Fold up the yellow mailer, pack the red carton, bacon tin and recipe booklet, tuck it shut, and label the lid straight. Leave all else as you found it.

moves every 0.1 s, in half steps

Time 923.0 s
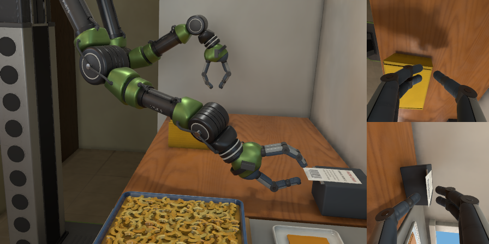C515 R569582460598515488515401499030t500476645i512523647m488523646e448530513 L534559618504599489600496494021t500520646i512482647m488482647e439542645

R523500500
R521498498
hold
hold
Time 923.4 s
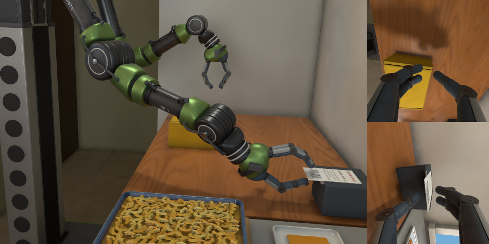C515 R573582460598514488514401499030t500476646i512523647m488523646e452526511 L534559618504599489600496494021t500520646i512482647m488482647e439542645

hold
R499496501
hold
Rt500504500i500495500m500496500
Rt500505500
Rt500505500i500495500m500496500
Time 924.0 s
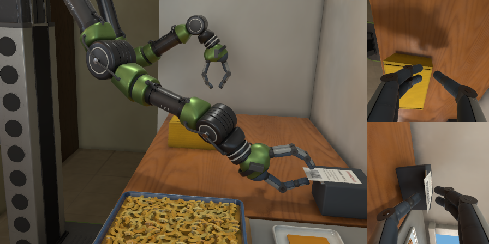C515 R573582460598514488514401499026t500478646i512521647m488521646e453526510 L534559618504599489600496494021t500520646i512482647m488482647e439542645

Rt500505500i500494500m500496500
Rt500505500i500495500m500496500
Rt500505500i500494500m500496500
Rt500505500i500494500m500495500
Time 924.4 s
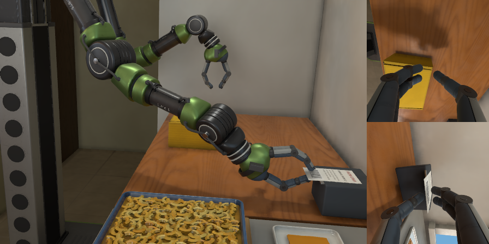C515 R573582460598514488514401499013t500485646i512514647m488516646e453526510 L534559618504599489600496494021t500520646i512482647m488482647e439542645

Rt500505500i500494500m500495500
Rt500505500i500494500m500495500
Rt500505500i500494500m500495500
Rt500505500m500495500
